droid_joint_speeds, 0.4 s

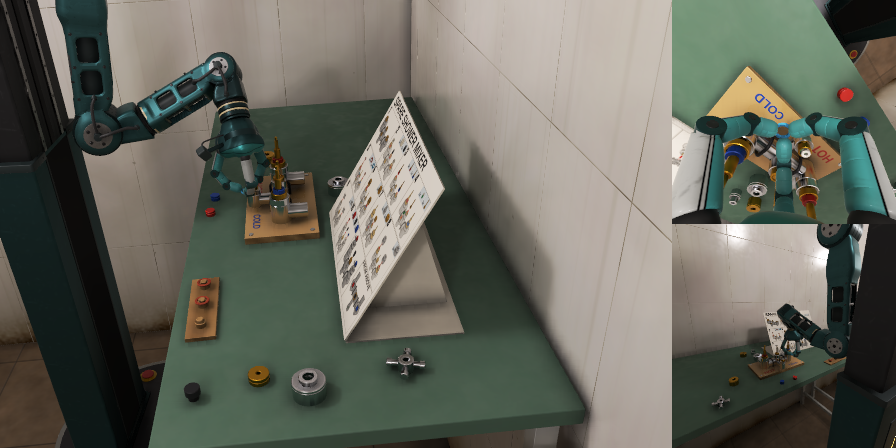R joints -16 -14 128 -42 -105 -110, 302 -12 926, 0 -1 -100, -36 93 -1, 15, tips 0 -17 137, 13 7 137, -13 7 137. Torso joints 786. Base. Camera 519 -1222 1544, -3 86 -50, 100 0 -5

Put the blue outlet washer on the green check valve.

[-0.50, 0.11, -0.07, -0.04, -0.10, 0.07, 1.00, 0.000, 0.000, 0.000, 0.000, 0.000, 0.000, 0.000, 0.000, 0.000, 0.000, 0.000, 0.000, 0.000]
